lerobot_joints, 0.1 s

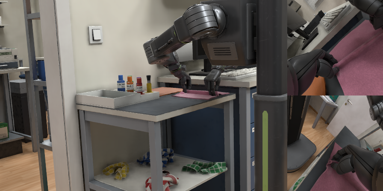R joints 60 82 -91 129 100 -44 -59, 308 -223 813, 0 1 -100, -1 100 1, 0, tips 13 38 101, 19 49 104, 7 50 104, -8 34 48, -18 34 43. L joints 70 -10 -89 55 90 -49 -31, 481 -223 813, 0 0 -100, -1 100 0, 0, tips 14 -39 101, 19 -51 105, 5 -48 104, -8 -34 48, -18 -34 43. Torso joints 679. Base. Camera -671 1260 1095, 69 -71 -15, -72 -69 -5
{"right_j1.pos": 60.3, "right_j2.pos": 82.4, "right_j3.pos": -91.2, "right_j4.pos": 129.0, "right_j5.pos": 100.1, "right_j6.pos": -44.0, "right_j7.pos": -58.7, "right_grip.pos": 0, "right_thumb_x.pos": 13.5, "right_thumb_y.pos": 38.3, "right_thumb_z.pos": 101.4, "right_index_x.pos": 19.2, "right_index_y.pos": 48.7, "right_index_z.pos": 104.2, "right_middle_x.pos": 6.5, "right_middle_y.pos": 49.5, "right_middle_z.pos": 104.1, "right_ring_x.pos": -7.9, "right_ring_y.pos": 34.3, "right_ring_z.pos": 48.0, "right_little_x.pos": -17.8, "right_little_y.pos": 34.0, "right_little_z.pos": 43.2, "left_j1.pos": 70.2, "left_j2.pos": -10.0, "left_j3.pos": -89.3, "left_j4.pos": 55.2, "left_j5.pos": 89.8, "left_j6.pos": -48.8, "left_j7.pos": -31.1, "left_grip.pos": 0, "left_thumb_x.pos": 13.6, "left_thumb_y.pos": -39.0, "left_thumb_z.pos": 101.4, "left_index_x.pos": 19.4, "left_index_y.pos": -50.9, "left_index_z.pos": 104.9, "left_middle_x.pos": 4.7, "left_middle_y.pos": -48.3, "left_middle_z.pos": 103.6, "left_ring_x.pos": -8.0, "left_ring_y.pos": -34.4, "left_ring_z.pos": 48.3, "left_little_x.pos": -18.0, "left_little_y.pos": -33.9, "left_little_z.pos": 43.4, "t1.pos": 678.9, "forward.pos": 0.0, "left.pos": 0.0, "turn_left.pos": 0.0}

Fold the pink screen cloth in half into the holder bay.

{"right_j1.pos": 60.1, "right_j2.pos": 82.4, "right_j3.pos": -91.4, "right_j4.pos": 129.0, "right_j5.pos": 99.8, "right_j6.pos": -43.8, "right_j7.pos": -58.6, "right_grip.pos": 0, "right_thumb_x.pos": 19.5, "right_thumb_y.pos": 71.3, "right_thumb_z.pos": 77.4, "right_index_x.pos": 16.2, "right_index_y.pos": 29.4, "right_index_z.pos": 94.9, "right_middle_x.pos": 3.5, "right_middle_y.pos": 29.5, "right_middle_z.pos": 93.1, "right_ring_x.pos": -8.9, "right_ring_y.pos": 35.5, "right_ring_z.pos": 46.8, "right_little_x.pos": -17.6, "right_little_y.pos": 34.5, "right_little_z.pos": 43.1, "left_j1.pos": 70.0, "left_j2.pos": -10.1, "left_j3.pos": -89.5, "left_j4.pos": 54.9, "left_j5.pos": 89.7, "left_j6.pos": -48.9, "left_j7.pos": -31.3, "left_grip.pos": 0, "left_thumb_x.pos": 19.0, "left_thumb_y.pos": -70.7, "left_thumb_z.pos": 78.4, "left_index_x.pos": 16.2, "left_index_y.pos": -29.2, "left_index_z.pos": 94.8, "left_middle_x.pos": 3.7, "left_middle_y.pos": -29.3, "left_middle_z.pos": 92.6, "left_ring_x.pos": -9.0, "left_ring_y.pos": -35.3, "left_ring_z.pos": 47.4, "left_little_x.pos": -17.7, "left_little_y.pos": -34.0, "left_little_z.pos": 43.2, "t1.pos": 678.4, "forward.pos": -0.1, "left.pos": 0.0, "turn_left.pos": 0.0}
